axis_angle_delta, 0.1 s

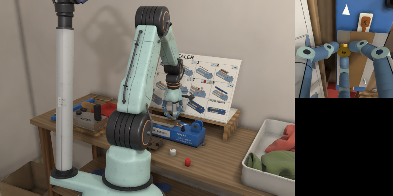R 448 -7 90, 4 -1 -100, -80 60 -3, 20, tips 0 -18 147, 16 9 146, -15 10 146. Base. Camera -791 -347 665, 87 33 -35, 35 -94 -1

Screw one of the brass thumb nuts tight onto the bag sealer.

position: -0.1 0.0 0.0; rotation: 0.04 0.01 -1.00 27.8; gripper: 0.5; thumb: 0.0 1.2 -0.6; index: -1.4 -0.7 -0.7; middle: 1.2 -0.9 -0.7
base: 0.0 0.0 0.0
